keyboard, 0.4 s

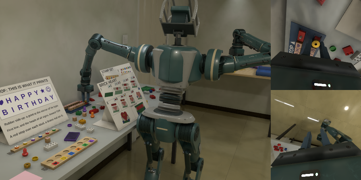R 653 288 1655, 0 100 1, 6 1 -100, 31. L -353 593 1811, -1 100 0, 94 1 -34, 27. Base. Camera 633, 1 27 96, 100 -2 0

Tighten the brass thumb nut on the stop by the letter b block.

L> e7 x9
